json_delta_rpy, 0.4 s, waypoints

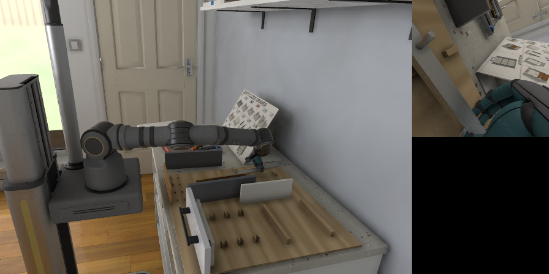R 673 66 51, 34 0 -94, 0 100 0, 19, tips 13 24 104, 20 56 106, 6 55 105. Base. Camera 173 -939 627, 23 90 -37, 97 -24 2

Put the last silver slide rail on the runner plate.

{"arm": {"position": {"x": -3.9, "y": 1.0, "z": 54.0}, "rotation": {"roll": 0.0, "pitch": 0.0, "yaw": -5.3}, "grip": 0.04, "thumb": {"thumb_x": 1.9, "thumb_y": 23.5, "thumb_z": -8.5}, "index": {"index_x": -2.0, "index_y": -11.5, "index_z": -3.5}, "middle": {"middle_x": -0.6, "middle_y": -11.2, "middle_z": -5.2}}, "base": {"forward": 0.0, "left": -0.2, "turn_left": 0.0}}
